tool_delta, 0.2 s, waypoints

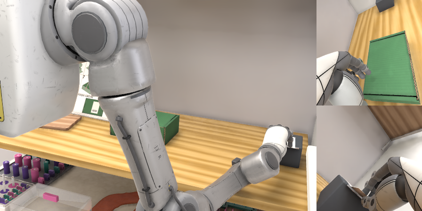R 404 456 1009, 54 56 63, 22 -82 53, 0, tips 18 44 133, 25 60 135, 7 59 136, -12 56 131. L -136 393 1320, -14 99 -2, -98 -14 -14, 91, tips 10 3 133, 25 -104 135, 6 -105 135, -12 -105 132. Base. Camera 540, 1 31 95, 100 -3 0

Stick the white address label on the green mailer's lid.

R493511434501500499500t499505498i499496498m500494497r500499500 L501501499500500500499t500500500i500500500m500501499r500500500 B500500500
